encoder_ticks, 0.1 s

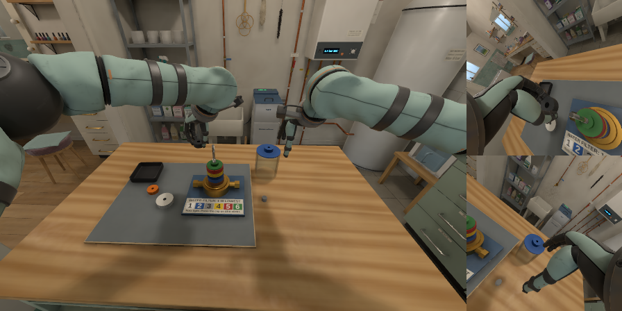R joints 97 61 -66 99 100 -90 96, 576 -132 222, 1 17 -99, 100 -5 0, 76, tips 12 -5 104, 18 83 105, 3 84 105. L joints 124 37 -105 73 127 -111 146, 598 114 212, 0 1 -100, -58 -81 -1, 23, tips 14 -21 105, 18 -57 105, 3 -56 105. Torso joints 237. Base. Head 1 28. Camera 155 -1 487, 81 2 -59, 2 -100 -1
3157,2737,1299,3179,3180,1026,3135,76,12,-5,104,18,83,105,3,84,105,3464,2466,852,2884,3491,783,3712,23,14,-21,105,18,-57,105,3,-56,105,237,0,0,2048,2064,2371

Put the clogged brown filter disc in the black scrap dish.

3121,2678,1313,3182,3093,1115,3240,76,12,-5,105,18,83,105,3,84,105,3370,2615,909,3063,3264,942,3524,8,15,-34,101,17,-46,102,4,-53,104,236,0,0,2048,2064,2371
